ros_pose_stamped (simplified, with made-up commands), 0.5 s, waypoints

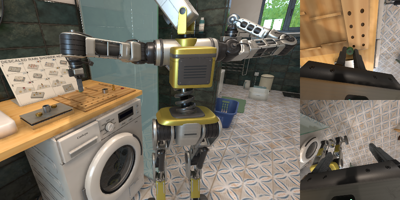R 241 -329 1130, 0 0 -100, 0 -100 0, 110. L 136 563 993, 0 0 -100, -87 -49 0, 21. Base. Camera -744 217 1257, 93 -5 -37, -6 -100 -2
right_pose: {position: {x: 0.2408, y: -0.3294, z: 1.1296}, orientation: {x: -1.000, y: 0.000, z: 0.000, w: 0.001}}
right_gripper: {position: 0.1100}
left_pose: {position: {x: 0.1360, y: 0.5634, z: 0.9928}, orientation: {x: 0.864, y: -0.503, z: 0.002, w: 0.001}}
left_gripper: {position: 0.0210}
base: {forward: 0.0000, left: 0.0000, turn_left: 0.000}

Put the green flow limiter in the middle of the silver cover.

right_pose: {position: {x: 0.2409, y: -0.3293, z: 1.1298}, orientation: {x: -1.000, y: 0.000, z: -0.001, w: 0.001}}
left_pose: {position: {x: 0.0475, y: 0.6550, z: 0.9937}, orientation: {x: 0.864, y: -0.503, z: 0.000, w: 0.000}}
left_gripper: {position: 0.0001}
